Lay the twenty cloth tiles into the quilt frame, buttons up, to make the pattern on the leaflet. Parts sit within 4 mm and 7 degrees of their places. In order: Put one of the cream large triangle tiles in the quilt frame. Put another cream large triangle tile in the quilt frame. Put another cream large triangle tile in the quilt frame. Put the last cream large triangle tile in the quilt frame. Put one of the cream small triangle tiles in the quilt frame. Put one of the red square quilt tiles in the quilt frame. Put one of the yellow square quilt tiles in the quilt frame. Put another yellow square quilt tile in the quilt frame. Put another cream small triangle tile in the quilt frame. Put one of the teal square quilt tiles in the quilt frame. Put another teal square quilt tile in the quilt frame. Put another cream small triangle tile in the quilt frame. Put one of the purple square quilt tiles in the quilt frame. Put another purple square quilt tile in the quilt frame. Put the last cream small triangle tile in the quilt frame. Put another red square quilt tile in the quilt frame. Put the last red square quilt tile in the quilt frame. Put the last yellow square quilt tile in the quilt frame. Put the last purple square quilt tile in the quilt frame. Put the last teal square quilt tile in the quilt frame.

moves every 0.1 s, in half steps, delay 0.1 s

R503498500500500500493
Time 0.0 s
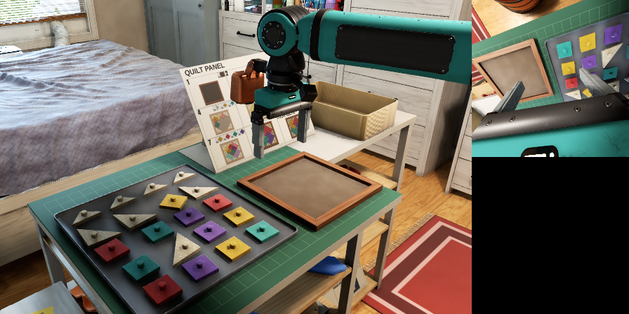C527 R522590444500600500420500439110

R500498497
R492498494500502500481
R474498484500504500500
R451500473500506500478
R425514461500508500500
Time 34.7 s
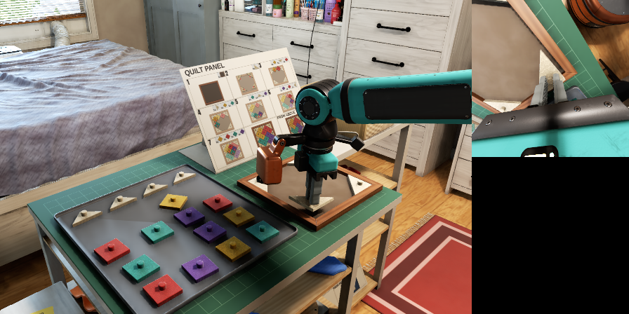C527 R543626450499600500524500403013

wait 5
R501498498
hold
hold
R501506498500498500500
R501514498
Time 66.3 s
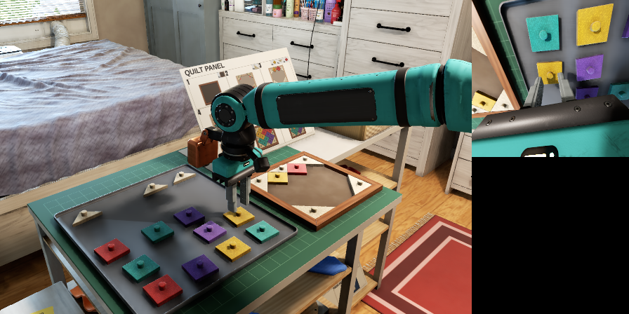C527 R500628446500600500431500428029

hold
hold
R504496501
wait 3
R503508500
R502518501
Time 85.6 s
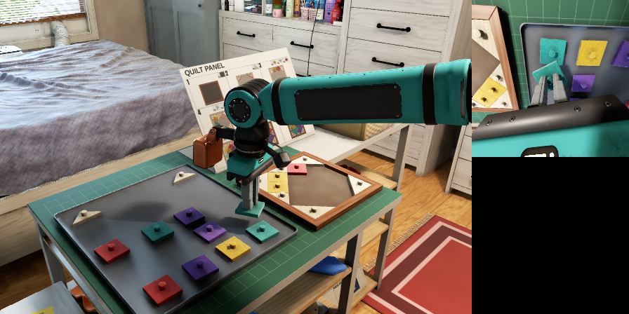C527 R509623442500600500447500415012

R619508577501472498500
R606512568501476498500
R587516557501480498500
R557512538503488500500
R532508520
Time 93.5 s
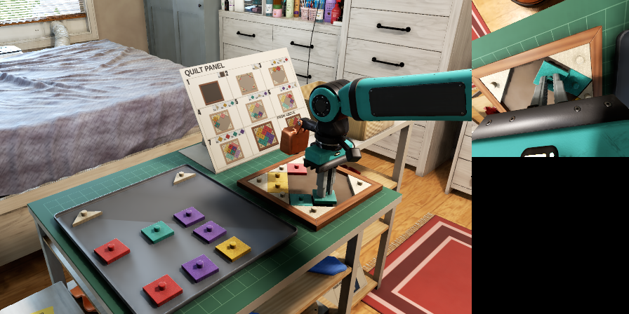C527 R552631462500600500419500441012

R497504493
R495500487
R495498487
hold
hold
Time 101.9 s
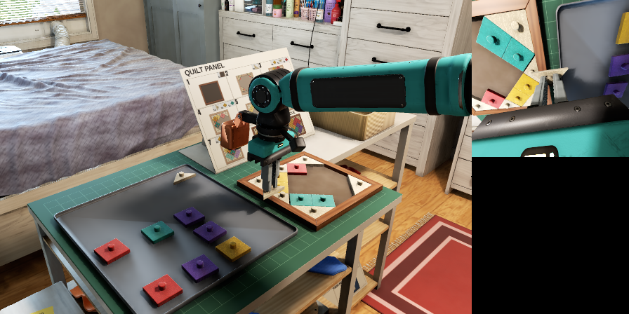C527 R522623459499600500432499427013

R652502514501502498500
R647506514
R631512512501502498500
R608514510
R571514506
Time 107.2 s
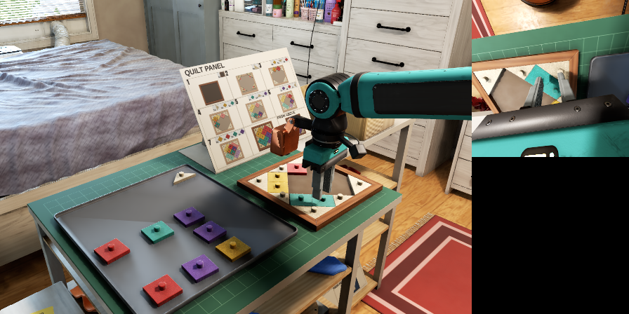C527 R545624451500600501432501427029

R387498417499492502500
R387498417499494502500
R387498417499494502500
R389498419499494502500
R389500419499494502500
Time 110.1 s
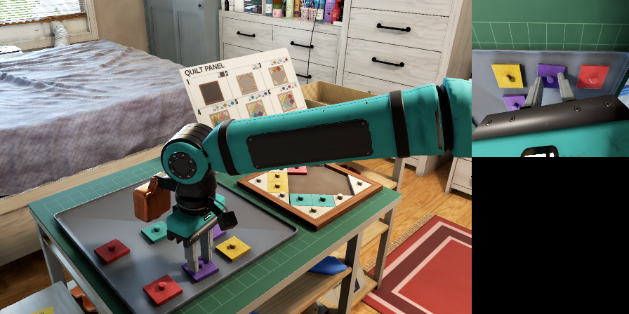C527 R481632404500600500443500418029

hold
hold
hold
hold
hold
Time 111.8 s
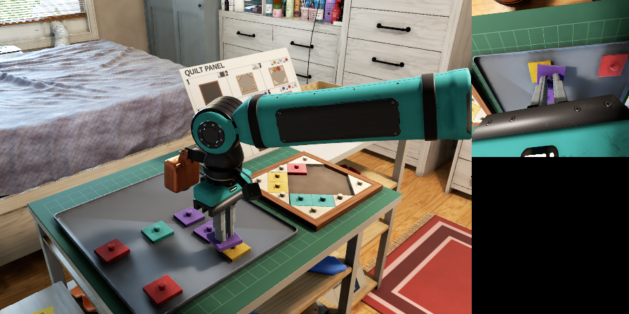C527 R495623416500600500433500425012

R620498597500530500500
R620498597501530498500
R621498596501530498500
R621498596501528498500
R621498596501528498500
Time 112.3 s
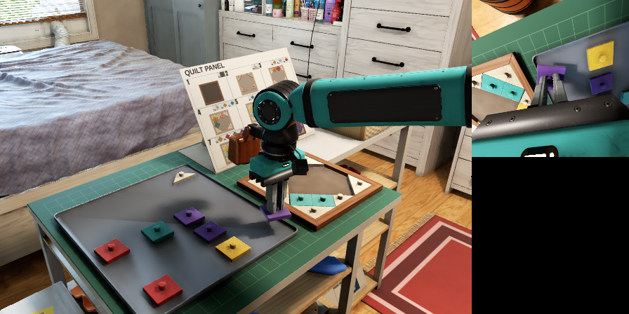C527 R523623439499600499417499444012

R620498597501530498500
R620500597501530498500
R620504597503530500500
R618508593503528500500
R603512583502524497500
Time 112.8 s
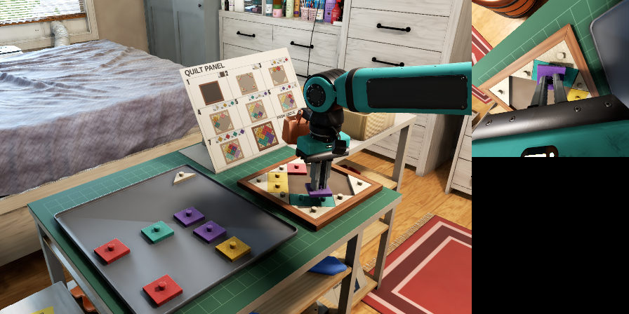C527 R550624461499600499406499465012

R585516567502520497500
R556516545501514498500
R534510524
R513504509501502498500
hold
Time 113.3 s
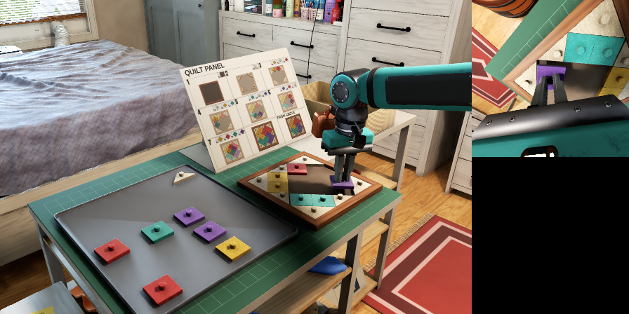C527 R565627473499600499403499477012

hold
R501498498
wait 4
R500498497
hold
hold
hold
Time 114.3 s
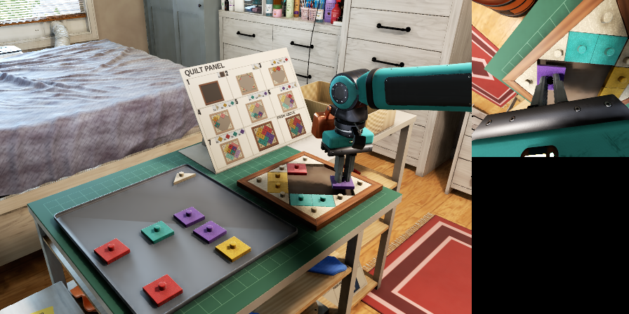C527 R565627473500600500403500477012

R500506497
R500514497
R500520497
R498520499
R501516498
R501512498
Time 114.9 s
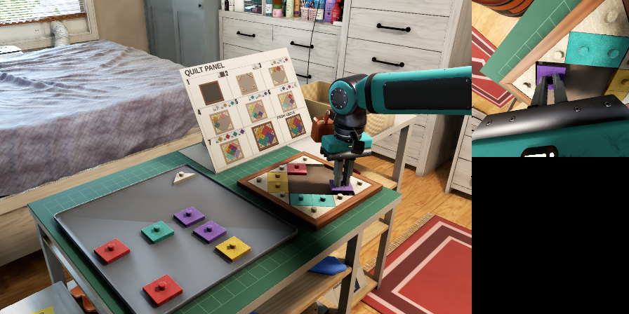C527 R564631473500600500403500477012

R505506496
R507502493
hold
hold
hold
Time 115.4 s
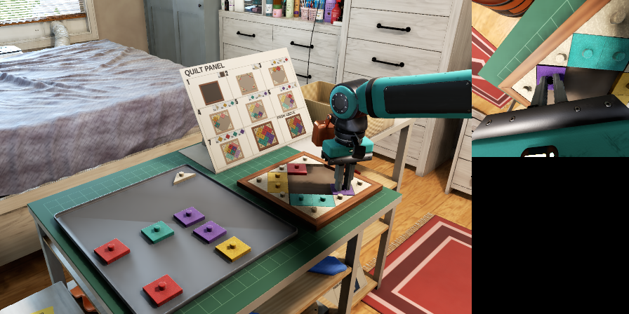C527 R565633473500600500403500476012

R502498497500500500517
hold
hold
hold
R500496500
R500490500
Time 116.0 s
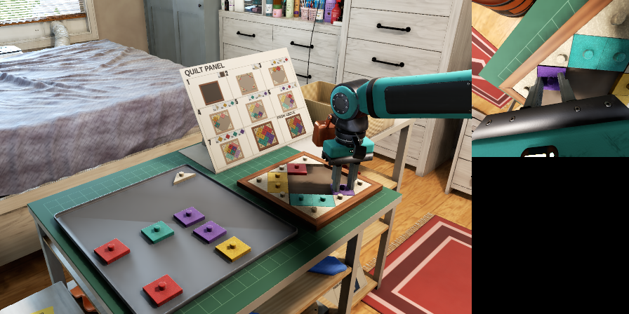C527 R565633472500600500403500477029

R500482497
R492470494
R479460488
R451460473
R423466460
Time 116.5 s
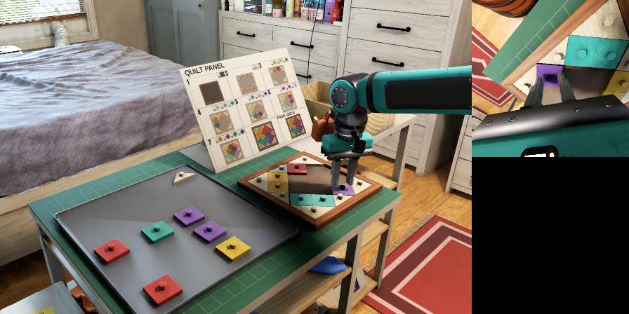C527 R564628472500600500403500477029

R395478448
R381490440
R371496436
R370498435
R370498435
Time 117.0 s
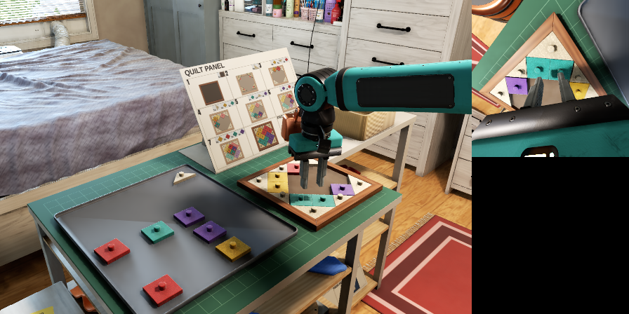C527 R540624460501600500403501476029

R370500435
R368500434
R368500434
R370504435
R375508438
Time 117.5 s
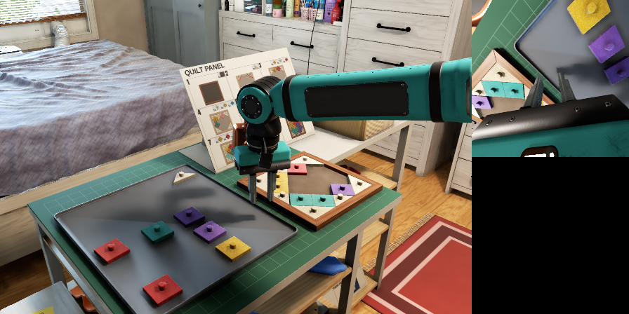C527 R510624445501600500403501477029

R390514444
R409516452
R440514470
R467510484
R489504495
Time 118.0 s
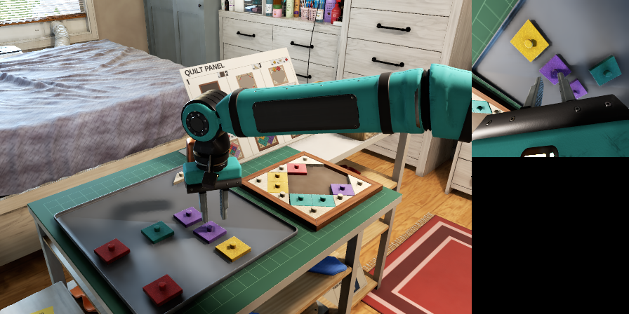C527 R486627433501600500403501476029

hold
hold
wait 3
R504498501
hold
R504496501
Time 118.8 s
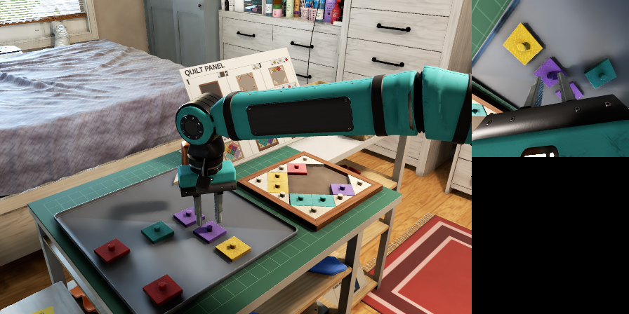C527 R484628432500600500403500476029

hold
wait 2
R503508500
R502518501
R502524501
R502522501
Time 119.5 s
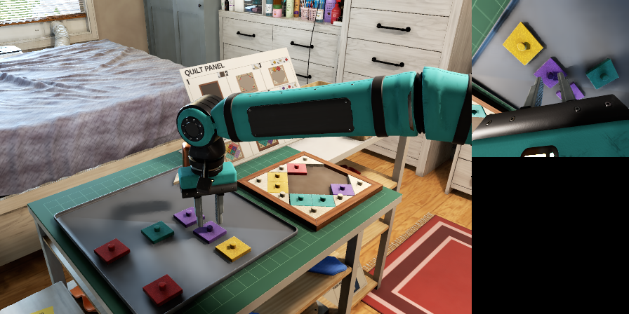C527 R484629433500600500403500476029

R503514500
R503508500500500500480
hold
hold
hold
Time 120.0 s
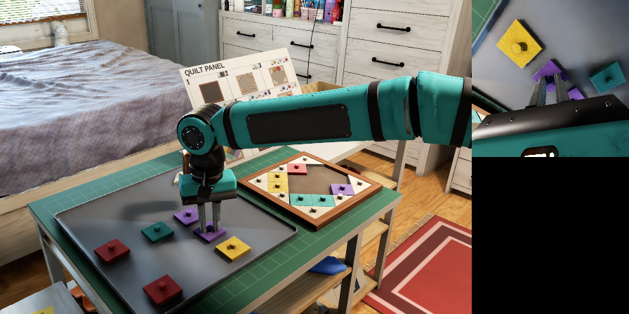C527 R484633433500600500403500476013

R503496500
R503488500
R504478501
R511466505500498500500
R524456515500494500500
R551454531500488500500
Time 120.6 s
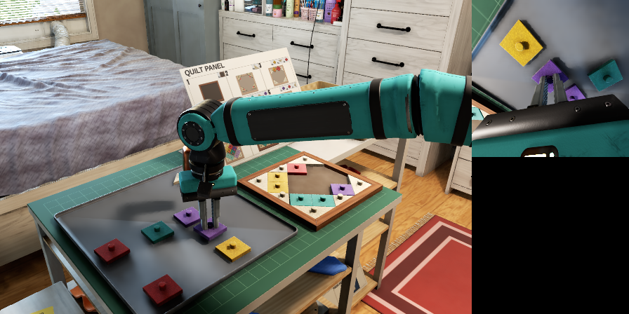C527 R485630433500600500403500476012

R579460551502480501500
R606474568500474500500
R623486579500470500500
R631494585500468500500
R632496586502466501500
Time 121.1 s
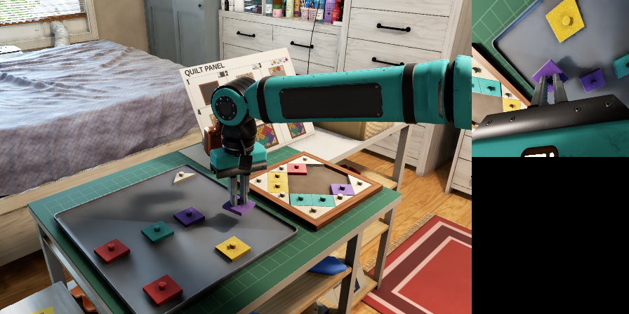C527 R503623445500600500408500461012

R634498585503466500500
R635498586501466498500
R634498588501466498500
R632500586501466498500
R632502586501466498500
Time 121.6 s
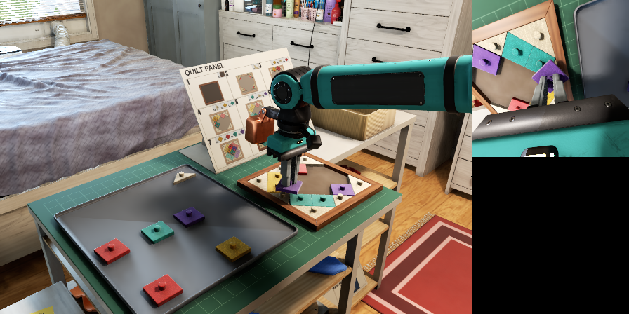C527 R533623466499600499422499437012

R628508583501468498500
R613514575501470498500
R594516561501476498500
R563514539501484498500
R535510523501492498500
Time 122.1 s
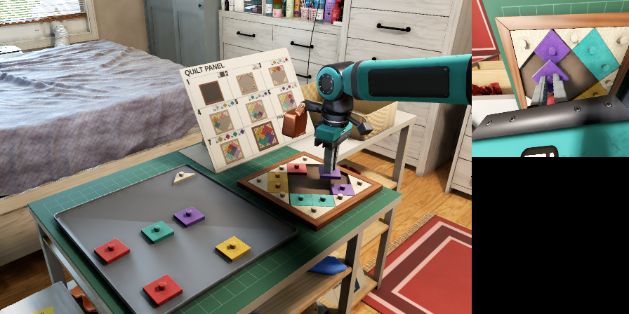C527 R560626484499600499440499420012

R514504508
hold
hold
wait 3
R498498496
hold
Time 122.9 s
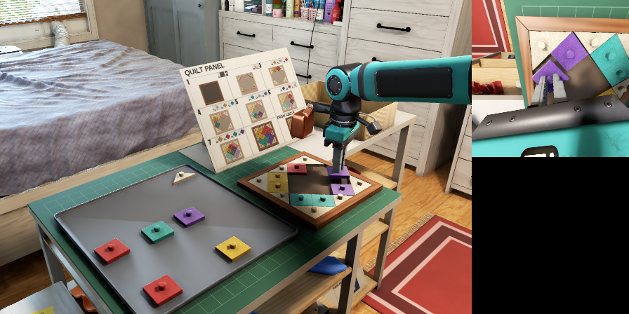C527 R565627487500600500443500418012

hold
hold
R500506500
R498514499502502501500
R498522499
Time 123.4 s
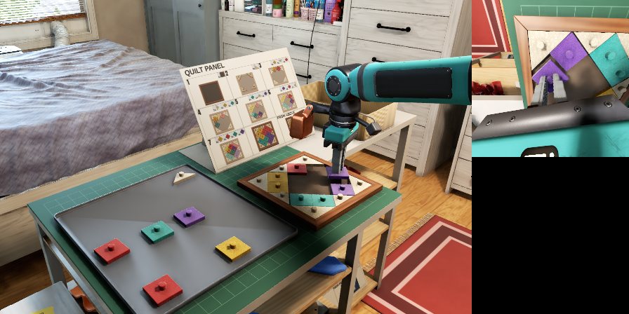C527 R565628487500600500443500418012

R501520498
R501516498
R501510498
R506504495
R513502492
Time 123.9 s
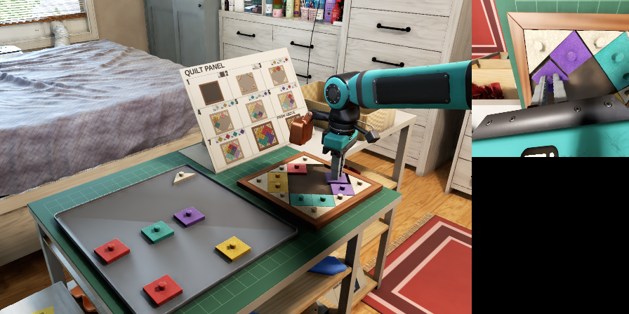C527 R564632487500600500442500418012

R513498492
hold
R502498497
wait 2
R501498498500500500517
hold
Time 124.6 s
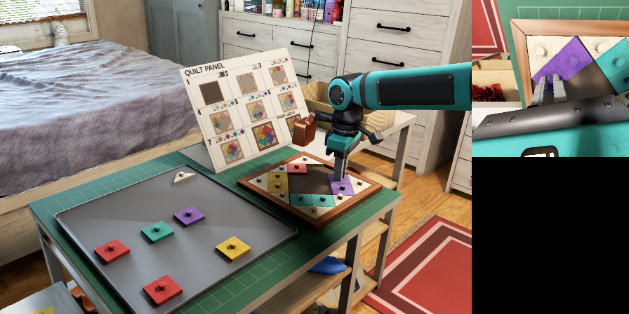C527 R566633486499600500442500419012

hold
hold
hold
R500490497
R500482497
R490468493
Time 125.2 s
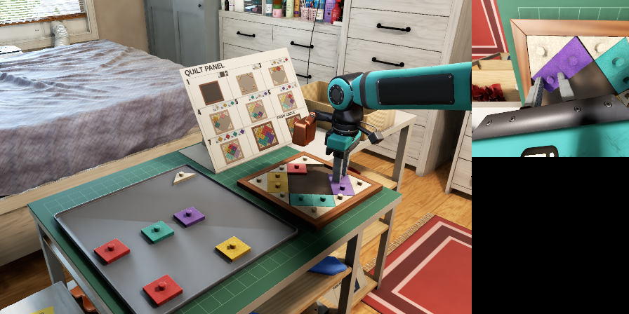C527 R566632486500600500442500419029

R478462487
R447460475
R417466465
R385478458
R366488457
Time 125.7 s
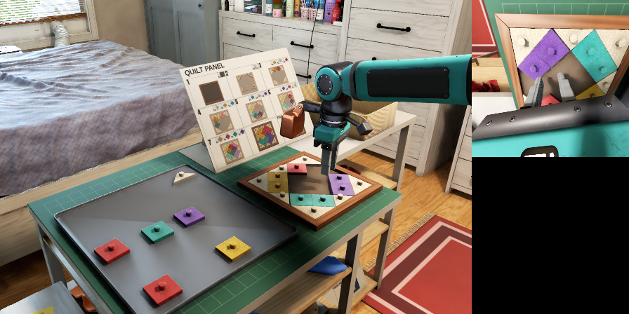C527 R555624481500600500442500418029

R353496462
R349498471
R348498483
R347498495
R346498506
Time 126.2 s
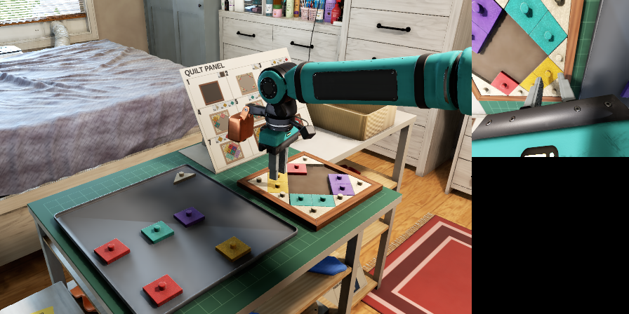C527 R521623474500600501442501418029

R347500519
R350500531
R354500544
R357504553
R365508559
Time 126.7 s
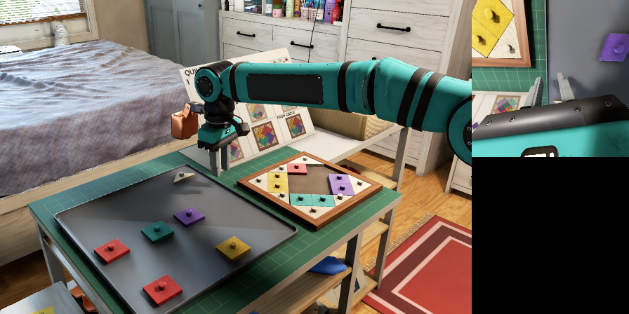C527 R486624480500600500442500419029

R385514558
R409516553
R442514540
R468508524
R490502510
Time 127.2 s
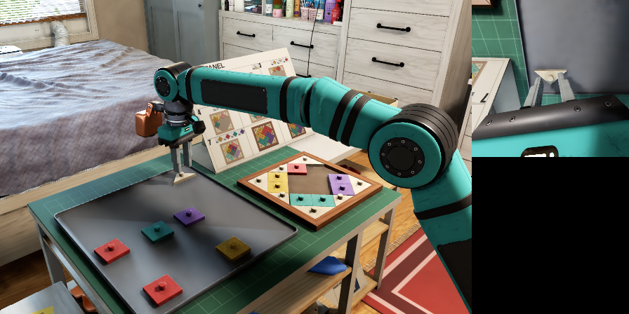C527 R463627492500600500442500418029

R498500503500500500500
hold
hold
R503496500
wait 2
R504496501
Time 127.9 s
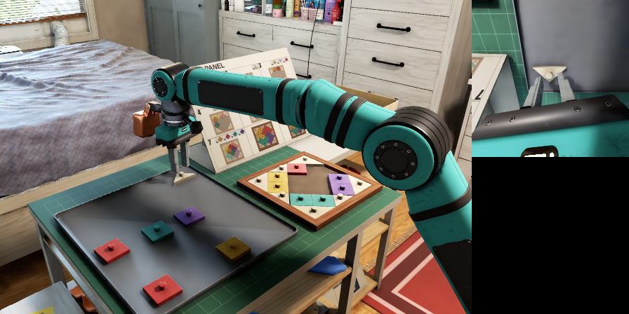C527 R462628492500600500442500418029

R506496502
hold
hold
R503496500
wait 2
R503506500
R503518500
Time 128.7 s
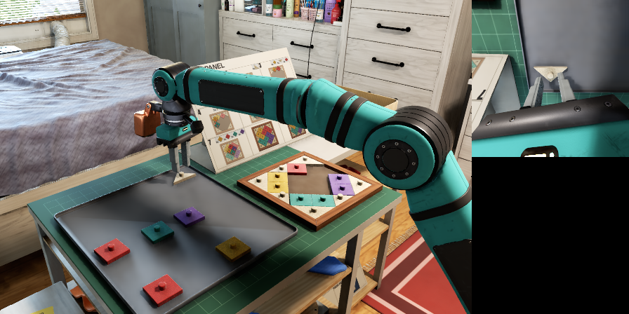C527 R462627493500600500442500418029

R503524500
R503522500
R503514500
R503506500500500500480
R503500500
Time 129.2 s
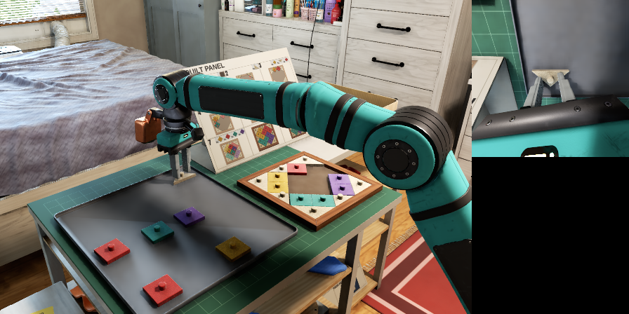C527 R462632493500600500442500418029

hold
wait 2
R503490500
R504480498
R509464491502496501500
R518454481502490501500
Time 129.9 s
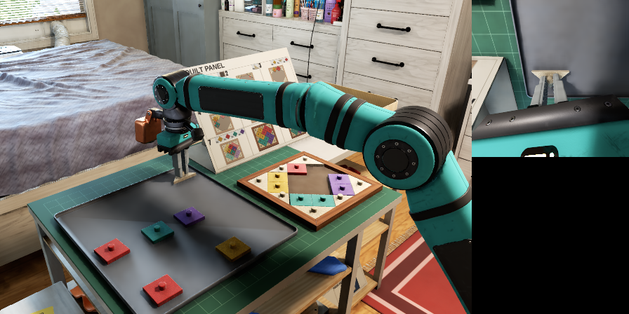C527 R462632493500600500442500418012

R542454458500478500500
R567462437500468500500
R594472419500456500500
R611484412499450502500
R623494416498446499500
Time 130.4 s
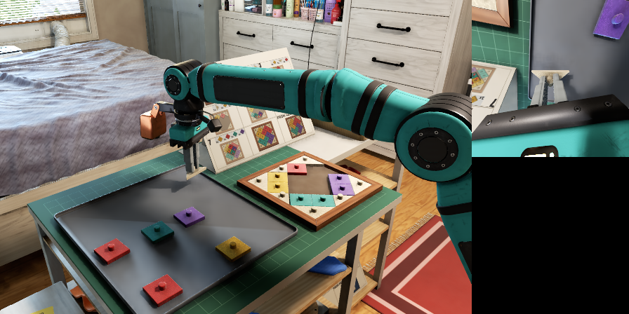C527 R473623482500600501459501409013

R630498423498446499500
R639498439498446499500
R644496455498446499500
R650496479500446500500
R650496499500444500500
